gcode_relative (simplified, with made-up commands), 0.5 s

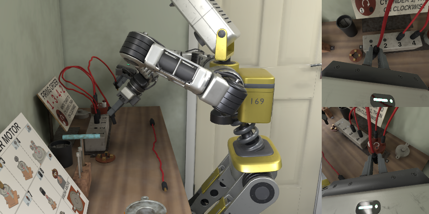R 495 -362 972, 48 62 -62, 85 -51 14, 14. L 451 -11 947, 68 7 -73, -10 -98 -18, 15. Base. Camera 178 1226 1351, 7 -95 -29, -100 -7 0

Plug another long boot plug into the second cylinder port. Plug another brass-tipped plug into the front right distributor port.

T1 G91 G1 X29.5 Y37.2 Z-3.9 A14.3 B-2.9 C-7.3 S0.0
T2 G91 G1 X45.9 Y-28.2 Z-3.1 A-7.5 B-12.4 C9.2 S0.0
